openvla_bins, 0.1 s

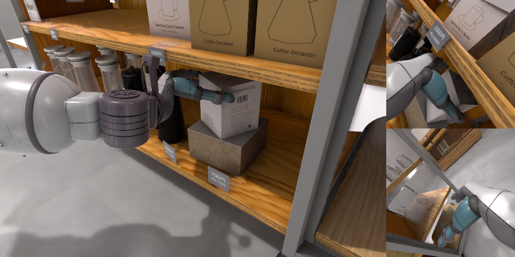R 153 2 -17, 36 -18 92, 91 29 -30, 119, tips 21 -14 152, 30 130 154, 6 130 155. L 43 -101 598, 91 -5 42, 40 45 -80, 119, tips 23 24 146, 30 -141 147, 6 -140 149. Camera 438, -6 -85 -53

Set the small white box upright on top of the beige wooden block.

128 128 128 128 128 128 255 128 128 128 128 128 128 128 128 128 120 131 125 128 127 129 255 126 128 128 128 128 128 128 128 128
